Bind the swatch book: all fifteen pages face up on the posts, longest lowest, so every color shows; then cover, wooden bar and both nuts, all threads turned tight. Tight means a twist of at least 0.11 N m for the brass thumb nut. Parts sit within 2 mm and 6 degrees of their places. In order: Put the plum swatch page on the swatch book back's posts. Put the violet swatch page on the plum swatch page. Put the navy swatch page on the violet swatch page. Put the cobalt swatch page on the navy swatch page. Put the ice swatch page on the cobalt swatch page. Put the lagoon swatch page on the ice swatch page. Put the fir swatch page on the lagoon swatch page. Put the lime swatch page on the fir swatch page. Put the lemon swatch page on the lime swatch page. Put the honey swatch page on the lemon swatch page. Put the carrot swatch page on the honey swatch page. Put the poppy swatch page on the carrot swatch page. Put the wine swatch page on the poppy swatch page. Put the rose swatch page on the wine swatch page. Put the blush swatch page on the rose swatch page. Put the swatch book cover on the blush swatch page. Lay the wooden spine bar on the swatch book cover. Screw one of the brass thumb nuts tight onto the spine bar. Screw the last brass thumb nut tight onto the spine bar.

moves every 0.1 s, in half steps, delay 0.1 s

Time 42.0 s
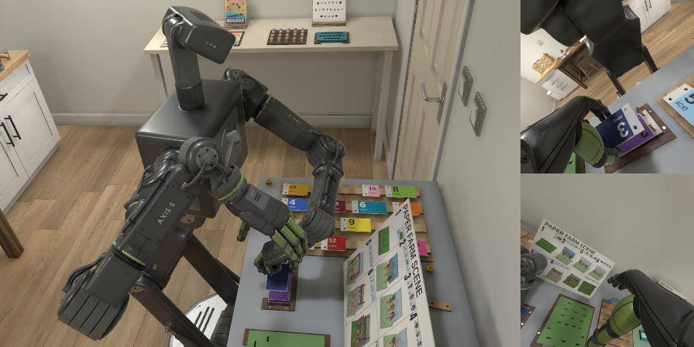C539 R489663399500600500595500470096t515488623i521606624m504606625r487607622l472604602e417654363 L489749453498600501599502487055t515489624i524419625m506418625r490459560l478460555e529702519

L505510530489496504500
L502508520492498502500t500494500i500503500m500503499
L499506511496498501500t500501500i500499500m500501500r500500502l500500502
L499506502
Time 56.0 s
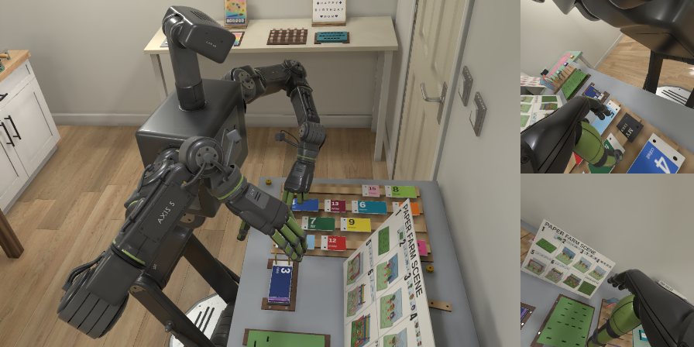C539 R489663400500600500595500470096t515488623i521606624m504606625r487607622l472604602e417655363 L505746517500600499544501590065t515493625i523414625m506413625r490460566l479461559e509685608

L515544571500460500500
L512550553500468500500
L508542533500480500500
L505528517500490500500
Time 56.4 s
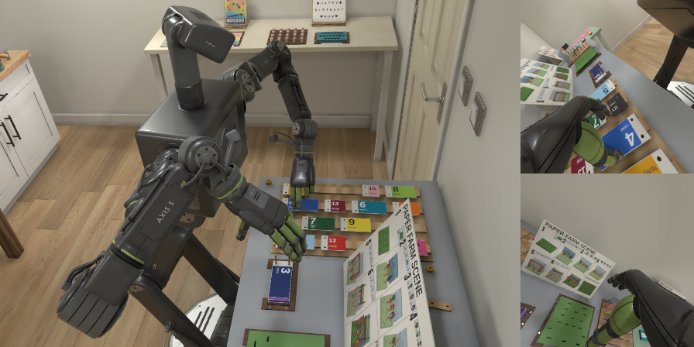C539 R489663400500600500595500470096t515488623i521606624m504606625r487607622l472604602e417655363 L508756531500600499516501599065t515493625i523414625m506413625r490460566l479461559e497672617

L502512508
hold
hold
hold
hold
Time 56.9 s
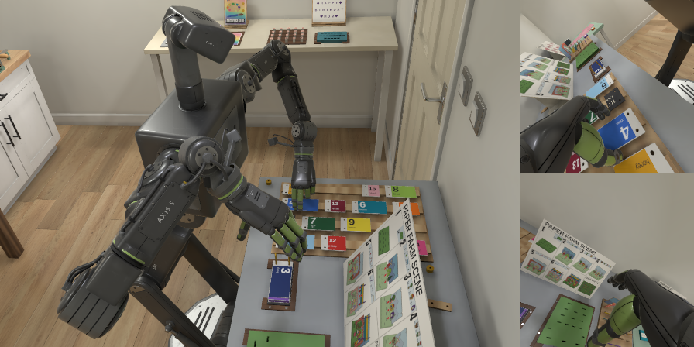C539 R489663400500600500595500470096t515488623i521606624m504606625r487607622l472604602e417655363 L508759532500600499514501599065t515493625i523414625m506413625r490460566l479461559e496672618

L499500498
L501500496
hold
hold
L500498500
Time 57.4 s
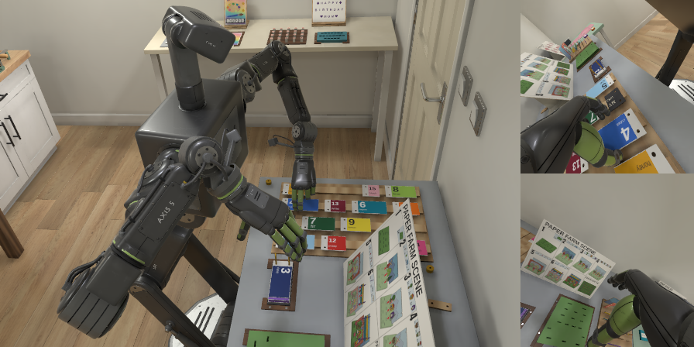C539 R489663400500600500595500470096t515488623i521606624m504606625r487607622l472604602e417655363 L509759532500600499514501599065t515493625i523414625m506413625r490460566l479461559e496672617

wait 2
L501506502
L499514504500498500500
L499518504
L501518502
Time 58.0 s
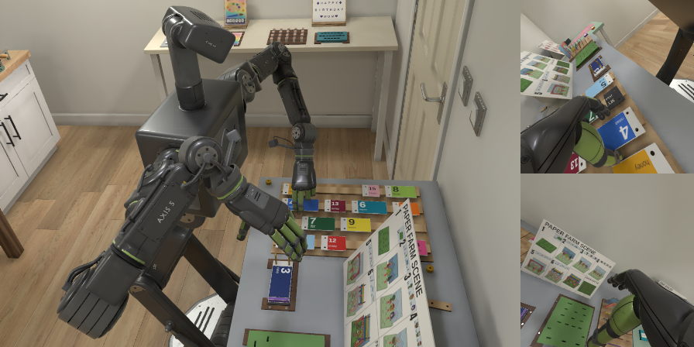C539 R489663400500600500595500470096t515488623i521606624m504606625r487607622l472604602e417655363 L509761532500600499513501599065t515493625i523414625m506413625r490460566l479461559e497673617

L500514500
hold
hold
L500500500
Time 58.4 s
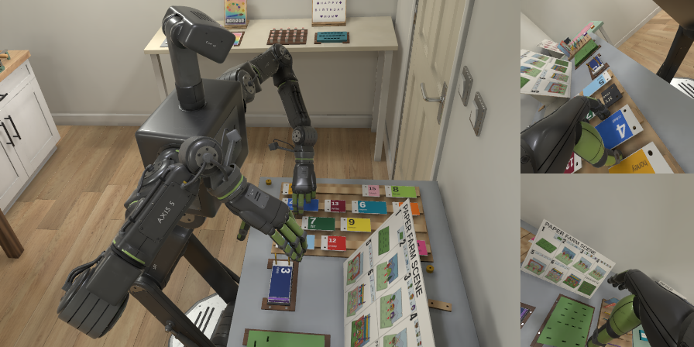C539 R489663400500600500595500470096t515488623i521606624m504606625r487607622l472604602e417655363 L509763532500600499513501599065t515493625i523414625m506413625r490460566l479461559e497675617

hold
hold
hold
hold
L498500501
hold
L500502500
hold
L500498500
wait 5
Lt500496500i500505500m500505500
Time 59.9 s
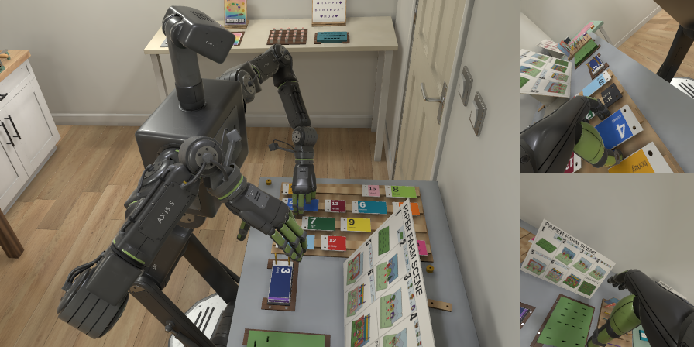C539 R489663400500600500595500470096t515488623i521606624m504606625r487607622l472604602e417655363 L509764532500600499513501599065t515494625i523414625m506413625r490460566l479461559e497675617

hold
Lt500496500i500505500m500505500
Lt500496500i500503500m500504500
Lt500496500
Lt500498500m500501500
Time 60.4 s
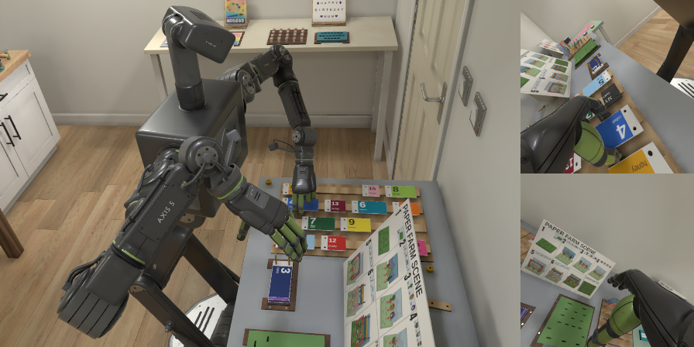C539 R489663400500600500595500470096t515488623i521606624m504606625r487607622l472604602e417655363 L509764532500600499513501599056t515490625i523419625m506419625r490460566l479461559e497675617

Lt500495500i500502500m500501500r500500497l500499498
L500490500l501500497
L499478498i500503500m500503500l501500497
L497460490499506498500r499500497l500500498
L491446478500514500500t500495500l500499498
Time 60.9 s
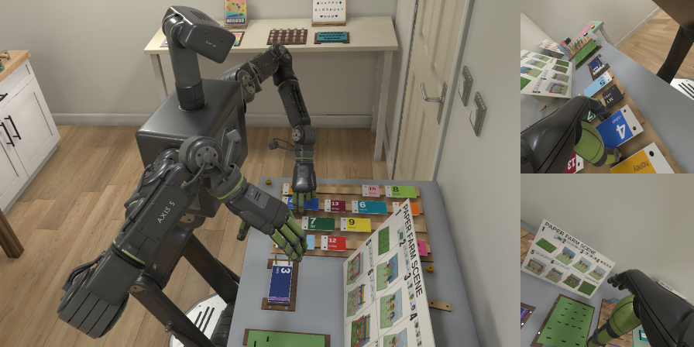C539 R489663400500600500595500470096t515488623i521606624m504606625r487607622l472604602e417655363 L509762532500600499513501599055t515489625i523419625m506419626r491460563l479461557e497674617

L489438457500524500500m500503499r500499498
L486438440500534500500
L483452424500544500500
L480470414501548502500
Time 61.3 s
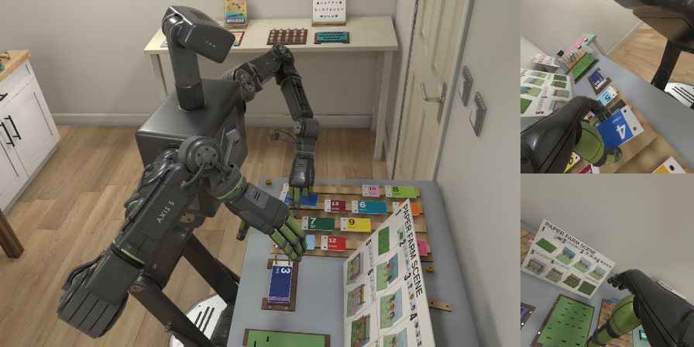C539 R489663400500600500595500470096t515488623i521606624m504606625r487607622l472604602e417655363 L507749523500600498530502595055t515490625i523420625m506420625r490459561l479460555e500676615

L479486410501550502500
L479496410500552500500
L476498409500552500500e576564378
L477498411500550500500
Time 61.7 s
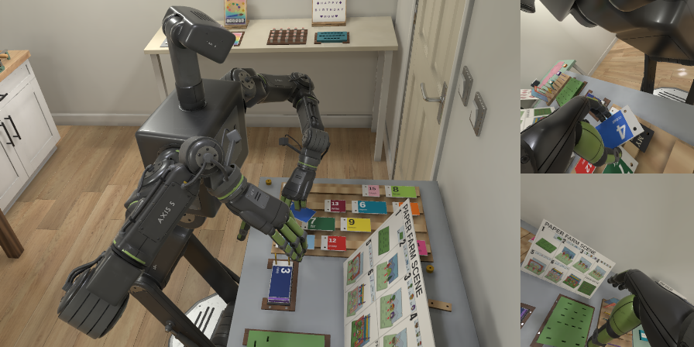C539 R489663399500600500595500470096t515488623i521606624m504606625r487607622l472604602e417654363 L502746504499600499564502577055t515490625i523420625m506420625r490459561l479460555e516696596

L477498411500552500500
L474498410500552500500
L475498411500552500500
L475498411500552500500
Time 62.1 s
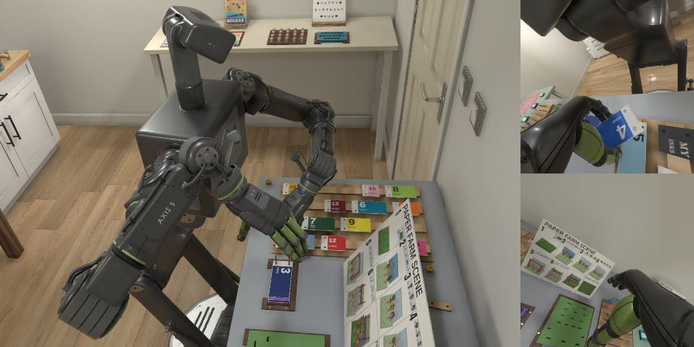C539 R489663399500600500595500470096t515488623i521606624m504606625r487607622l472604602e417654363 L497746485499600500588501547055t515490625i523420625m506420625r490459561l479460555e529704567

L475502411498550501500
L476506413498550501500
L478512423500546500500
L483514436500538500500
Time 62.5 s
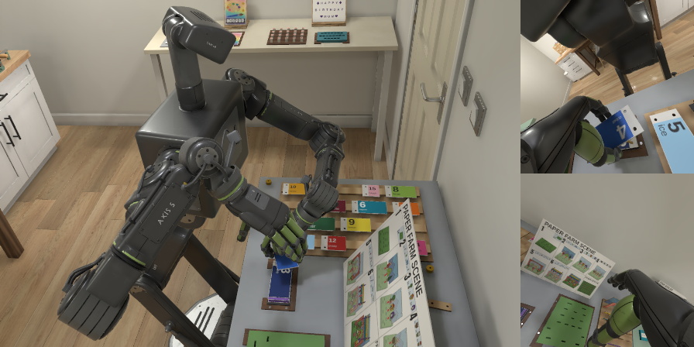C539 R489663399500600500595500470096t515488623i521606624m504606625r487607622l472604602e417654363 L493747465498600500600502510055t515490625i523420625m506420625r490459561l479460555e532705536

L487514456499526498500
L492510475498516499500
hold
L498498501
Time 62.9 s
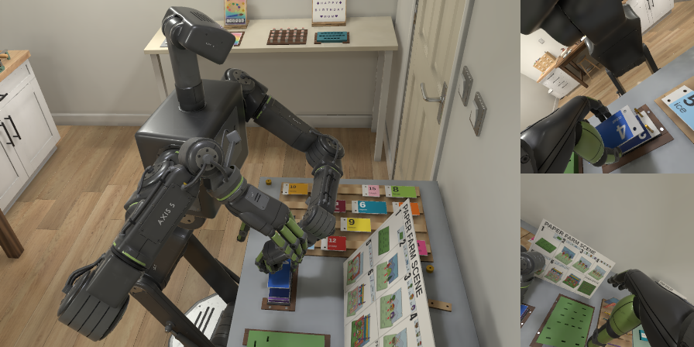C539 R489663399500600500595500470096t515488623i521606624m504606625r487607622l472604602e417654363 L490750454499600501599502488055t515490625i523420625m506420625r490459561l479460555e528704520

L499498502500500500500
hold
hold
hold
